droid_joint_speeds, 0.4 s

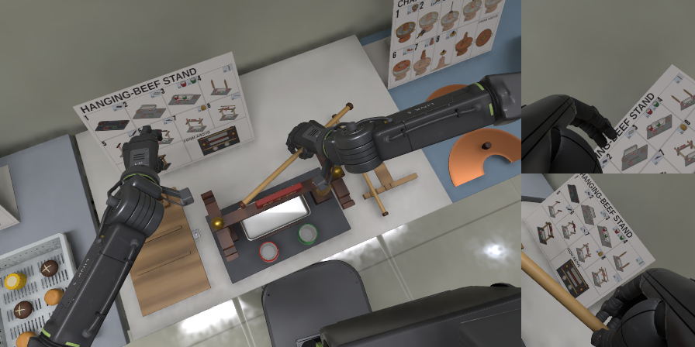R joints 106 20 -111 114 61 -55 79, 461 51 321, -3 1 -100, 87 50 -2, 7, tips 13 33 105, 19 53 106, 3 52 106, -8 34 56, -18 33 50. L joints 107 86 -112 123 47 -41 52, 522 341 370, 34 -3 -94, -94 8 -34, 40, tips 12 -13 104, 20 -65 105, 5 -66 105, -8 -33 56, -18 -33 50. Torso joints 842. Base. Camera 229 201 1047, 27 -7 -96, -25 -97 0

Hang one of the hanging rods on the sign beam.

[-0.17, -0.55, 0.04, -0.40, -0.01, -0.40, 0.52, 1.00, 0.000, 0.000, 0.000, 0.000, 0.000, 0.000, 0.000, 0.000, 0.000, 0.000, 0.000, 0.000, 0.000, 0.000, 0.000, 0.00, -0.01, 0.00, 0.00, 0.00, -0.01, 0.01, 0.50, 0.000, 0.000, 0.000, 0.000, 0.000, 0.000, 0.000, 0.000, 0.000, 0.000, 0.000, 0.000, 0.000, 0.000, 0.000, 0.000, 0.000, 0.000, 0.000]
